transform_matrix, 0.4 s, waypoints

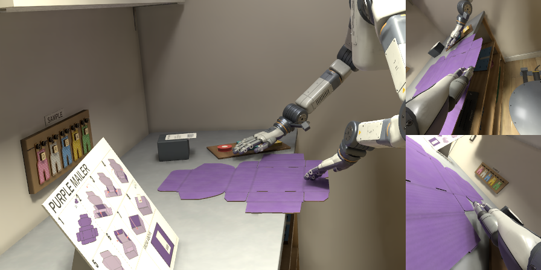R 443 -260 779, 30 19 -93, 74 57 35, 30, tips 55 104 75, 26 143 97, 4 153 103, -18 145 97, -40 122 85. L 187 86 791, 2 -4 -100, -62 78 -4, 29, tips 55 -104 75, 27 -144 96, 4 -151 105, -18 -145 97, -40 -122 85. Base. Camera 248 1558 1335, 21 -95 -23, -98 -19 -8
right matrix: -0.597 0.743 0.304 0.443 0.802 0.568 0.186 -0.260 -0.035 0.355 -0.934 0.779; gripper: 0.030; thumb: 0.055 0.104 0.075; index: 0.026 0.143 0.097; middle: 0.004 0.153 0.103; ring: -0.018 0.145 0.097; little: -0.040 0.122 0.085
left matrix: -0.786 -0.618 0.023 0.187 -0.619 0.785 -0.036 0.086 0.005 -0.042 -0.999 0.791; gripper: 0.029; thumb: 0.055 -0.104 0.075; index: 0.027 -0.144 0.096; middle: 0.004 -0.151 0.105; ring: -0.018 -0.145 0.097; little: -0.040 -0.122 0.085
base: 0.000 0.000 0.000

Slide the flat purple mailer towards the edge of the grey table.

right matrix: -0.787 0.564 0.250 0.500 0.616 0.741 0.267 -0.283 -0.034 0.364 -0.931 0.775; thumb: 0.056 0.104 0.074; middle: 0.004 0.153 0.102; little: -0.040 0.123 0.086
left matrix: -0.786 -0.618 0.022 0.184 -0.619 0.785 -0.035 0.083 0.004 -0.042 -0.999 0.757; gripper: 0.028; thumb: 0.055 -0.103 0.075; index: 0.027 -0.143 0.097; middle: 0.005 -0.153 0.101; ring: -0.018 -0.144 0.098; little: -0.040 -0.123 0.086
